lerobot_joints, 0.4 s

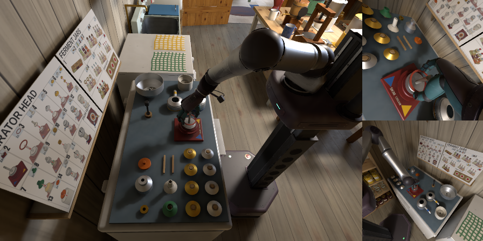R joints -29 70 -47 118 -51 -64 46, 486 -7 109, 1 0 -100, 87 49 1, 66, tips 15 6 125, 24 87 126, 6 87 125, -10 43 56, -22 42 51. Torso joints 883. Base. Camera 562 585 801, -4 -64 -77, -100 1 4
{"j1.pos": -29.1, "j2.pos": 69.7, "j3.pos": -47.0, "j4.pos": 117.5, "j5.pos": -50.7, "j6.pos": -63.9, "j7.pos": 45.9, "grip.pos": 68, "thumb_x.pos": 15.2, "thumb_y.pos": 6.5, "thumb_z.pos": 124.6, "index_x.pos": 23.9, "index_y.pos": 86.8, "index_z.pos": 125.7, "middle_x.pos": 6.3, "middle_y.pos": 87.2, "middle_z.pos": 125.2, "ring_x.pos": -10.1, "ring_y.pos": 43.2, "ring_z.pos": 55.6, "little_x.pos": -22.1, "little_y.pos": 42.0, "little_z.pos": 50.6, "t1.pos": 882.7, "forward.pos": 0.0, "left.pos": 0.0, "turn_left.pos": 0.0}

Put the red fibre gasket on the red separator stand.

{"j1.pos": -29.0, "j2.pos": 70.5, "j3.pos": -46.6, "j4.pos": 117.3, "j5.pos": -49.8, "j6.pos": -64.0, "j7.pos": 45.5, "grip.pos": 53, "thumb_x.pos": 15.9, "thumb_y.pos": 18.8, "thumb_z.pos": 124.4, "index_x.pos": 23.7, "index_y.pos": 80.2, "index_z.pos": 125.9, "middle_x.pos": 6.3, "middle_y.pos": 81.8, "middle_z.pos": 124.5, "ring_x.pos": -10.4, "ring_y.pos": 42.6, "ring_z.pos": 55.9, "little_x.pos": -21.7, "little_y.pos": 42.0, "little_z.pos": 50.5, "t1.pos": 881.7, "forward.pos": -0.1, "left.pos": 0.1, "turn_left.pos": 0.0}
